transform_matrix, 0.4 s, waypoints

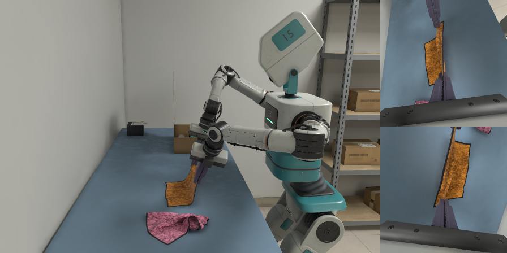R 473 0 102, 28 1 -96, 96 1 28, 2. L 469 208 106, 26 -45 -85, -96 -2 -28, 2. Base. Camera 527 1413 611, -2 -97 -24, -100 2 0
right matrix: -0.015 0.959 0.285 0.473 1.000 0.015 0.005 0.000 0.001 0.285 -0.959 0.102; gripper: 0.002
left matrix: -0.113 -0.960 0.258 0.469 -0.893 -0.015 -0.450 0.208 0.436 -0.281 -0.855 0.106; gripper: 0.002
base: 0.000 0.000 0.000

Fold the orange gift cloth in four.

right matrix: -0.015 0.954 0.298 0.440 1.000 0.014 0.005 -0.001 0.000 0.298 -0.954 0.065
left matrix: -0.120 -0.954 0.274 0.436 -0.893 -0.016 -0.449 0.207 0.433 -0.299 -0.850 0.070; gripper: 0.000
